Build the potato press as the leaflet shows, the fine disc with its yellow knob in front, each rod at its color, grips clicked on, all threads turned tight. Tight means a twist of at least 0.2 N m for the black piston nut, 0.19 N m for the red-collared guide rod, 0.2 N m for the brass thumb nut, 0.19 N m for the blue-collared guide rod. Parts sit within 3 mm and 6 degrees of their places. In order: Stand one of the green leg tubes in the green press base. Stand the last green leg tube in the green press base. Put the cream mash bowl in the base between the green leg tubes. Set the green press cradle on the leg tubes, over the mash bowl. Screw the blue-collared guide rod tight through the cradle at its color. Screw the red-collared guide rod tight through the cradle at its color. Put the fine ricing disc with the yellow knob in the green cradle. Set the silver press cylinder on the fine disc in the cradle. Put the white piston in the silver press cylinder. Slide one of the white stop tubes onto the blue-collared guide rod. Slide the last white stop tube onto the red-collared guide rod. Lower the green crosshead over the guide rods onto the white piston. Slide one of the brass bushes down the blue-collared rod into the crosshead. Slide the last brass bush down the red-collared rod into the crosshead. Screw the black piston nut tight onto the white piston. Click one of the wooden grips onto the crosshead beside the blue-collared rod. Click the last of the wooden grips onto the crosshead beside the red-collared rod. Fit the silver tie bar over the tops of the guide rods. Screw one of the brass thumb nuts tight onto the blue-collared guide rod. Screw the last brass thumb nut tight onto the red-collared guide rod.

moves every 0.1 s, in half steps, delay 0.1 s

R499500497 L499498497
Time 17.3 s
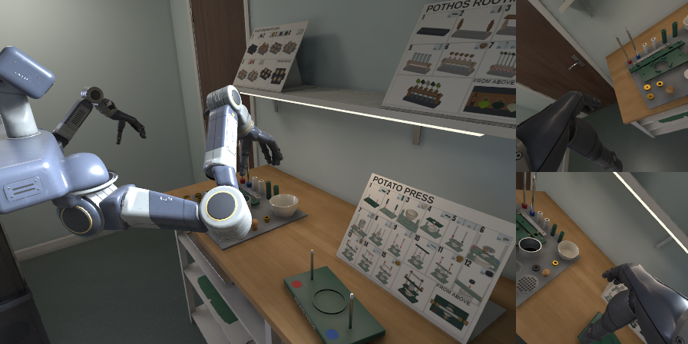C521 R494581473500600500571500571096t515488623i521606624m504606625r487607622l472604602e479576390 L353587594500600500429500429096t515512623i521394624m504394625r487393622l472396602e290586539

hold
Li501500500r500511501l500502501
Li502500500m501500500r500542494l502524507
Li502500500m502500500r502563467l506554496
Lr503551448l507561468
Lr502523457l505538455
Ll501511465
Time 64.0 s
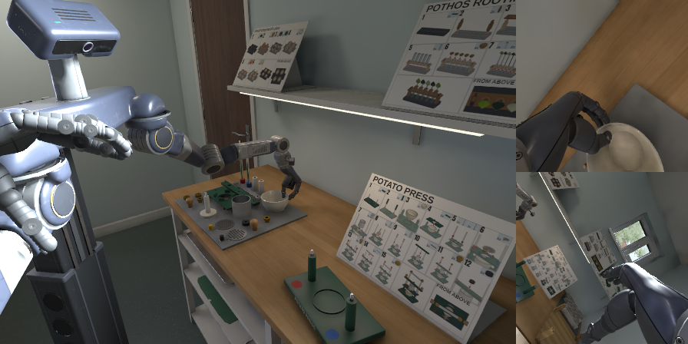C521 R452532327570571511548442566096t515488623i521606624m504606625r487607622l472604602e398585305 L522653566463592487413461469009t515466624i524443625m506441625r490460566l479461560e448595533

Lt500496500i500504500m500505500
Li500505500m500505500
Lt499496500i499500500m500505500
Lt499499500i500501500m500501500
L496492499t501488496i498506497m500505497r500500498l500500499
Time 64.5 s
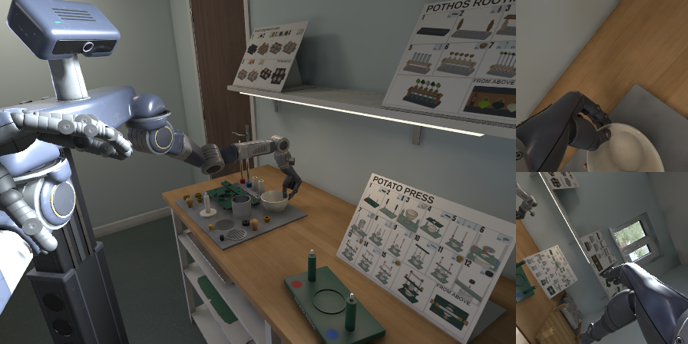C521 R452532327570571511548442566096t515488623i521606624m504606625r487607622l472604602e398585305 L522652566463592487413461469001t515463625i524447626m506447626r490460566l479461560e448595533

L496484499t503477489i497513494m499510493r500500497l501500497
L497474501t504469484i496517492m498515491
L499466502r500500497l501499497
L498468499r500500497l501500497e501484511
L497476497t505469484r500500497
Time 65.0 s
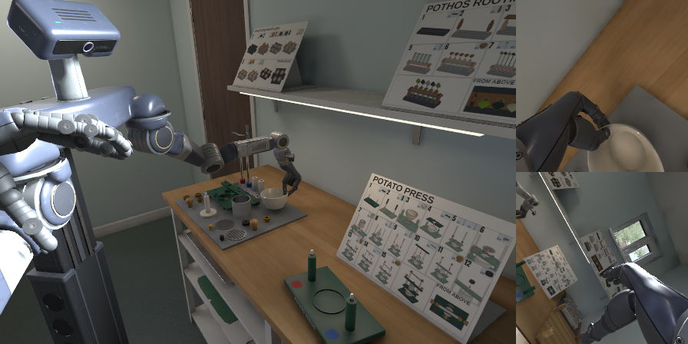C521 R452532327570571511548442566096t515488623i521606624m504606625r487607622l472604602e398585305 L522647566463592487413461469000t515462624i520449625m509448625r490460562l479460556e447593535

L498486499r500500497l500500498
L498494499499500502500
L498498499m496515491r500499497l500500498
hold
L499496497l500499498
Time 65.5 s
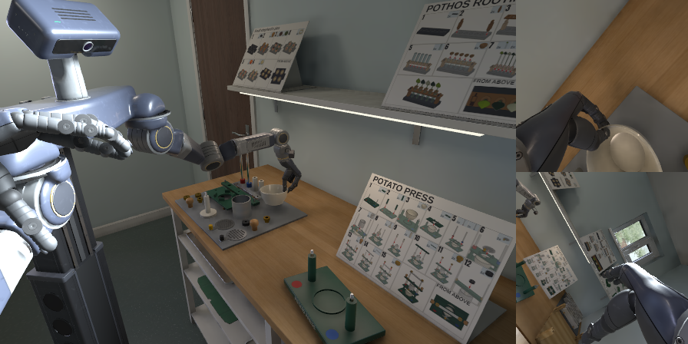C521 R452532327570571511548442566096t515488623i521606624m504606625r487607622l472604602e398585305 L522645566463592487413461469000t514462624i520449625m508448625r491460559l479460554e447592535

L497488491m499514492r499499499
L495482482
L496478461
L495472437500498500500m500513493r500499499l500499499
L496472417
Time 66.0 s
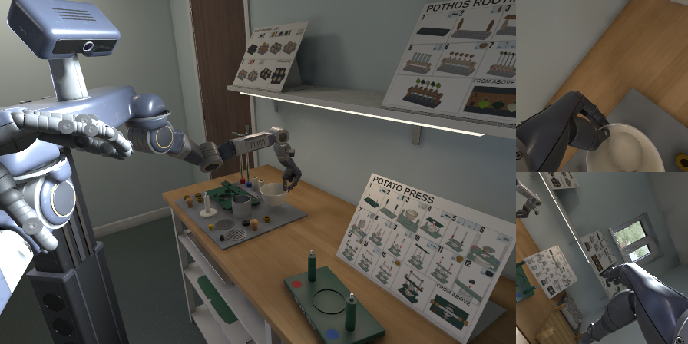C521 R452532327570571511548442566096t515488623i521606624m504606625r487607622l472604602e398585305 L522642562463592487413461469000t514461624i519449625m505449624r490459557l479459552e445594535

L496472404499498502500
L495474399501496503500t504469484m497515491r500499499e496520486
L496476398e500516487
L498478398499498502500e508514484
L498480398e515512480
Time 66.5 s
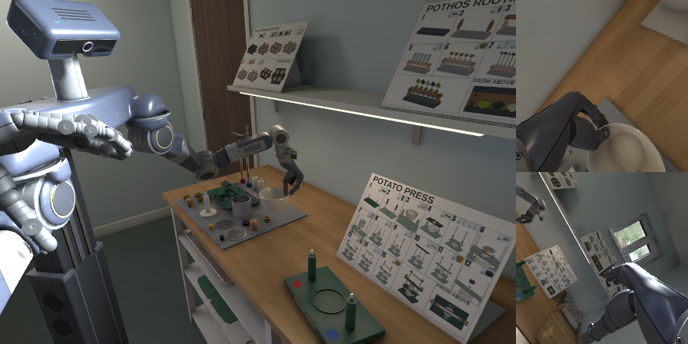C521 R452532327570571511548442566096t515488623i521606624m504606625r487607622l472604602e398585305 L521635533464592487414462466000t514461624i519449625m507448625r490457556l478458551e443602530

L498482398499498502500e520512479
L499482399e526510479
L499482399499498502500e531506476
L499482399e535502476
L502484398e538500473
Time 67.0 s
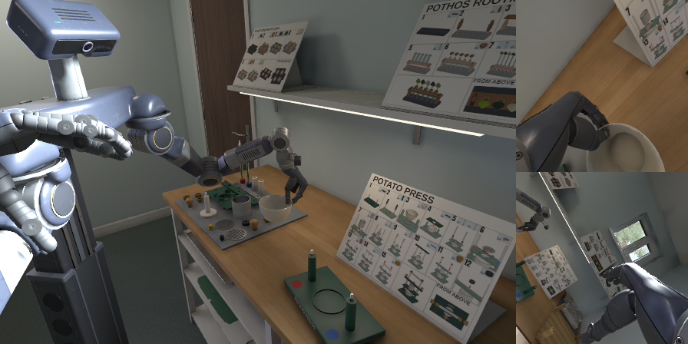C521 R452532327570571511548442566096t515488623i521606624m504606625r487607622l472604602e398585305 L521631508464592487415461465000t514461624i519449625m506448624r490457556l478458551e448604525

L504486398499498502500e543498470
L503488400e547494467
L503488400e549492461
L506488399500500500500e550490455
L508490399e552486452
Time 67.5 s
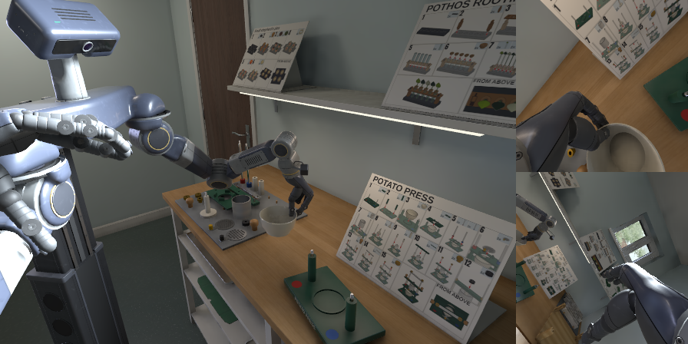C521 R452532326570571511548442566096t515488623i521606624m504606625r487607622l472604602e398585305 L522627476463592487415461463000t514461624i519449625m506448624r490457556l478458551e463603514

L512492399500500500500e553484448
L514494399502500501500e553480442
L518496401502502501500e550478437
L524500402e545476433
L531506407500502500500e542474430
